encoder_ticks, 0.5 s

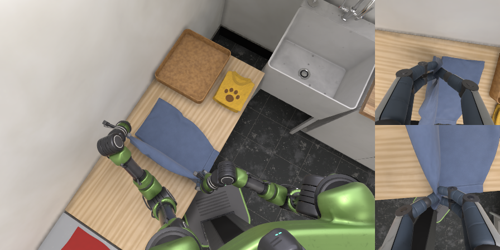R joints -52 -18 133 36 -88 100, 242 80 170, 25 23 -94, 67 -74 0, 0, tips 0 -5 142, 12 8 144, -12 8 144. L joints 22 13 118 32 -99 121, 549 364 267, 19 18 -97, 70 -71 1, 0, tips 0 5 142, 12 -8 145, -12 -8 145. Torso joints 698. Base. Camera 239 137 1373, 23 -6 -97, -29 -96 0
1454,1846,3556,2460,1044,3188,0,0,-5,142,12,8,144,-12,8,144,2300,2200,3394,2412,916,3430,0,0,5,142,12,-8,145,-12,-8,145,698,0,0,2048

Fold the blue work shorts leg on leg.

1492,1842,3558,2476,1025,3159,0,0,14,130,12,-10,135,-12,-7,136,2264,2213,3373,2388,938,3453,0,0,-2,139,12,-1,142,-12,-1,142,698,0,0,2048
